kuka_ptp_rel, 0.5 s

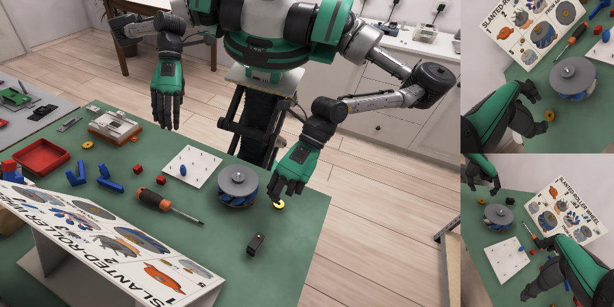R joints 73 54 -57 129 60 -82 43, 453 -102 987, 1 0 -100, 91 42 0, 96, tips 15 -12 123, 21 106 124, 4 106 125, -13 107 122, -28 104 102. L joints 60 71 -58 120 57 -60 35, 501 232 896, 0 0 -100, -96 27 0, 46, tips 15 -16 124, 24 -78 125, 6 -78 125, -10 -40 66, -21 -39 59. Torso joints 230. Base. Camera 935 265 1408, -66 -28 -69, -42 91 4

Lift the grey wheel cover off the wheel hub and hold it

R: PTP_REL {A1 0.03, A2 -0.03, A3 -0.01, A4 0.06, A5 -0.02, A6 -0.07, A7 0.07}
L: PTP_REL {A1 7.57, A2 -14.73, A3 -2.57, A4 -2.21, A5 -0.76, A6 -8.72, A7 -0.39}
L: GRIP(46.9)
